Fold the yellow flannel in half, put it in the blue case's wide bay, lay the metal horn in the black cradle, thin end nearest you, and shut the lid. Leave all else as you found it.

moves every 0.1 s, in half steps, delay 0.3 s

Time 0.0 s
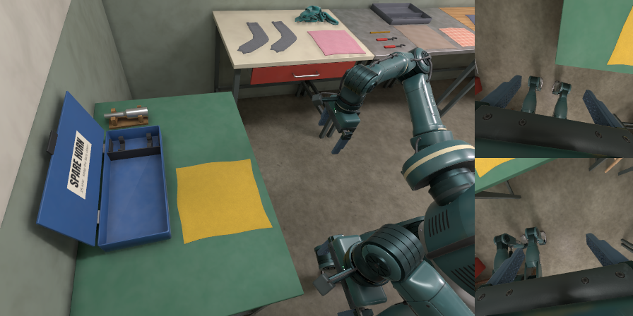C553 R586644382501600500485500599110e646601425 L562642276500600501485499599110e608600218

hold
B500499500
B502497501
B504495501
B505492502
B507489502
B509486503
B510484504
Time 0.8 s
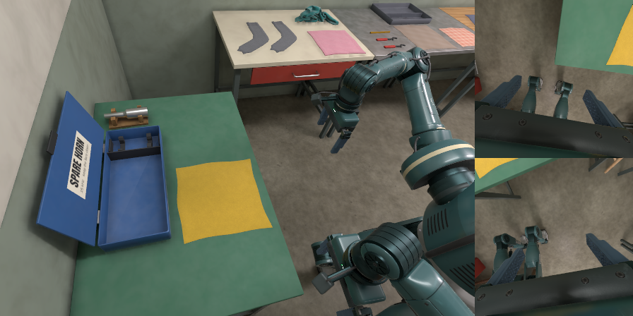C553 R584644383501600500485500599110e644601426 L561642277500600501485499599110e607600220

B512481505
B513479505
B515477505
B516474505
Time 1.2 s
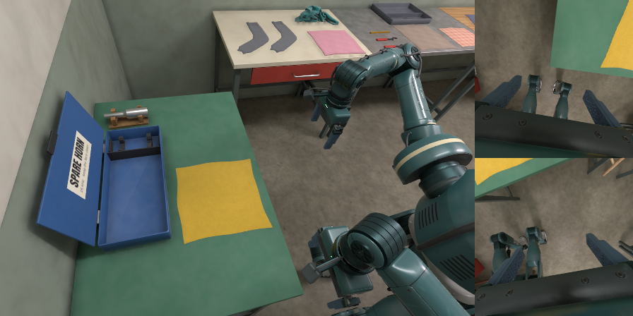C553 R579644388501600500484500599110e637601432 L557642281500600501484499599110e603600225

B518472506
B519471507
B520469507
B521467507
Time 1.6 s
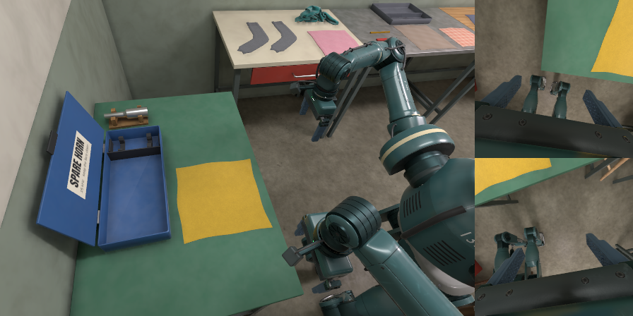C553 R570644394501600500483500599110e629601439 L550642288500600501482499598110e597600231

B522465508
B523464508
B523464508
B524463508
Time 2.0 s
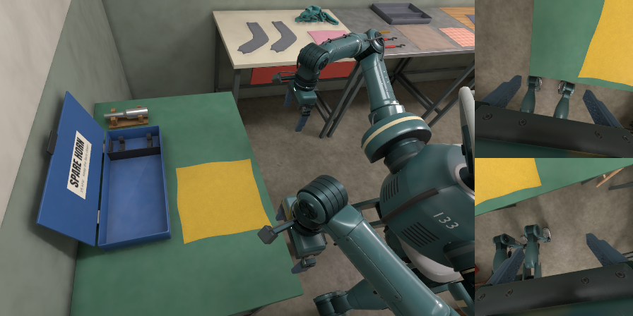C553 R556644406501600500480500598110e612601453 L538642299500600501480499598110e586600245

B525462509
B525461509
B525461509
B525460509
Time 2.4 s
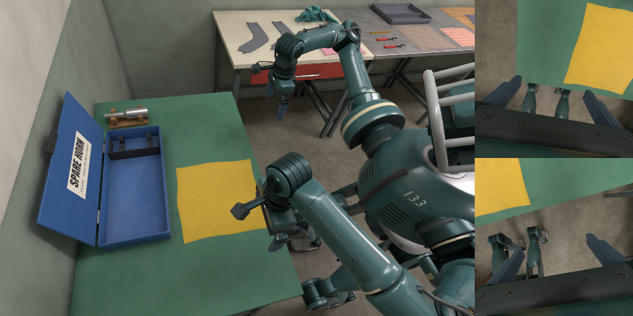C553 R541644417501600500478500598110e595601466 L526642310500600501478499597110e574600257

B525461509
B525461509
B525461509
B525461508
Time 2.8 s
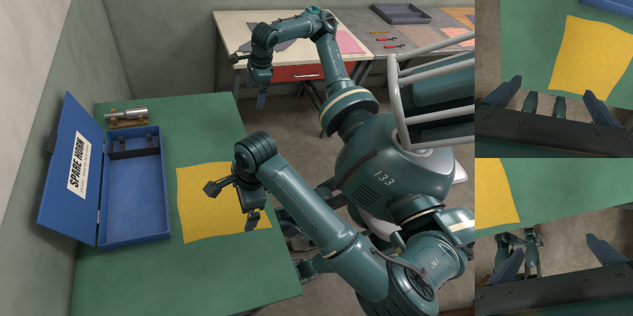C553 R524644429501600500475500597110e577601479 L512642321500600501475499597110e562600270

B524463508
B523464508
B522465508
B521466508
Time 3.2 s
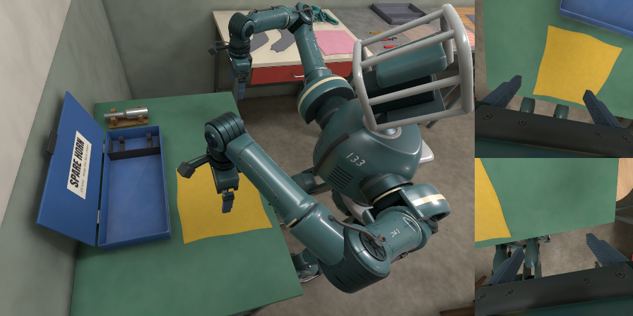C553 R507645440501600500473500596110e559601492 L498642332500600501472499596110e550600282

B521467508
B520469507
B519471506
B517473506
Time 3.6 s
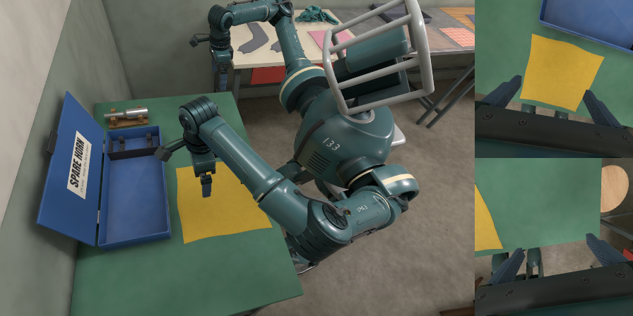C553 R492644449501600500470500595110e543601502 L485642341500600501470499595110e539600292

B516475506
B515477505
B513479504
B511482504
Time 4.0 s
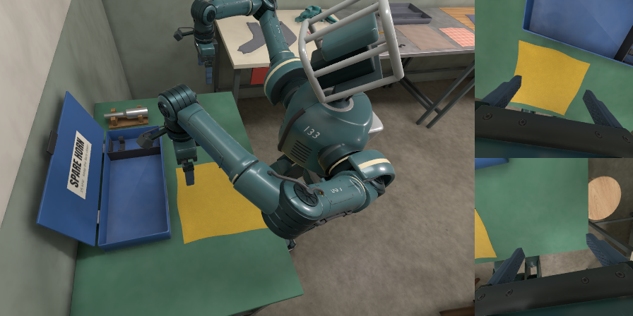C553 R480644457501600500468500595110e530601510 L475642348500600501468499595110e529600300

B510485504
B508487503
B506489502
B505492502
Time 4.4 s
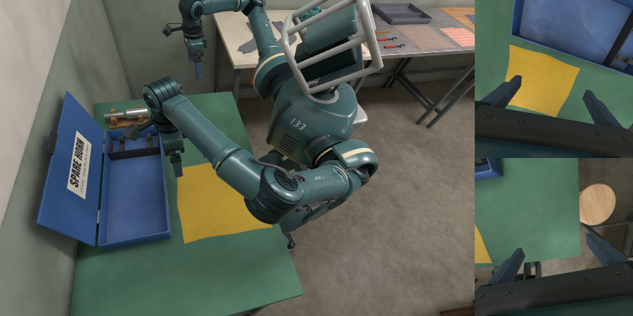C553 R471644462501600500467500595110e523601515 L468642353500600501467499594110e524600305

B504495501
hold
hold
hold
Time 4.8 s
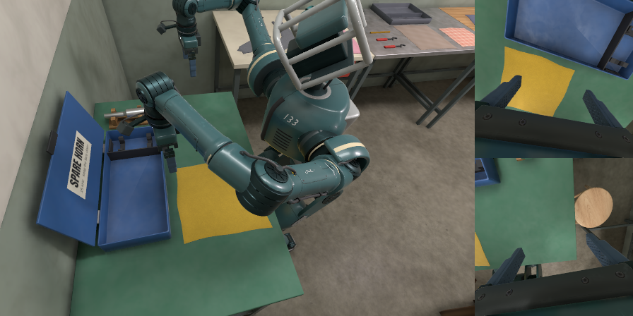C553 R467644464501600500467500594110e517601518 L464642356500600501466499594110e521600308

hold
hold
hold
R500502500498500499500
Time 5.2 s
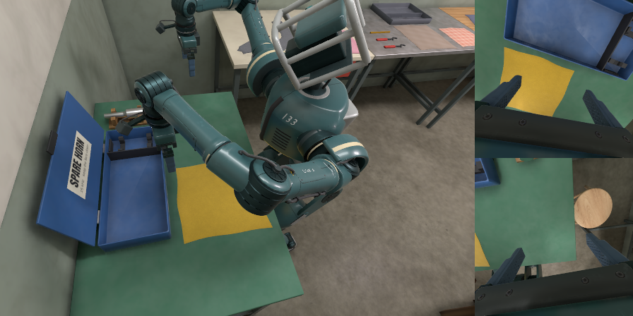C553 R466644465501600500467500594110e517601518 L463642356500600501466499594110e520600308

R499506502496500500500
R498510504494502499500
R498514504489502500500e506522511
R497518501486502498500e505528513
R499522497484500497500e500540515
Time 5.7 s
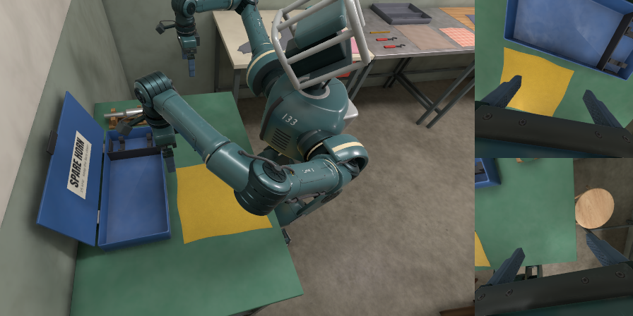C553 R466645465501600498467502594110e517603519 L463642356500600501466499594110e520600308

R496528494481500498500e497550516
R495534487477498498500e498562519
R496536476475494497500e490566513
R494538464475492497500e480570506
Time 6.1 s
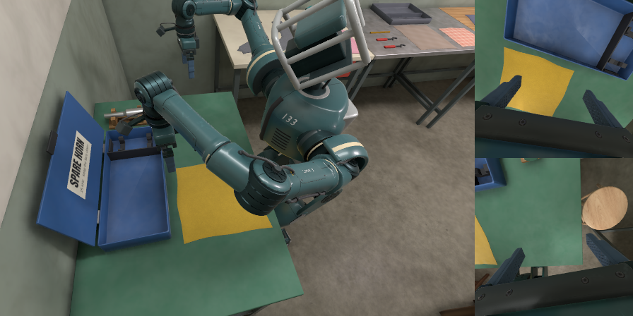C553 R465650465503599487468513594110e517609522 L463642356500600501466499594110e520600308

R494538451473490497500e474576504
R497536439473486497500
R499532425472480498500e456574485
R501528410474476499500e444568473
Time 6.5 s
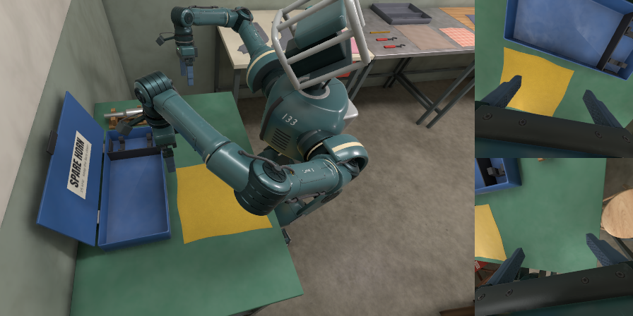C553 R464659457506594466463534587110e513628525 L463642356500600501466499594110e520600308

R505520397476472500500e438560463
R512512387477466503500e428548450
R521508380480464504500e424538439
R529500377484462506500e424526435
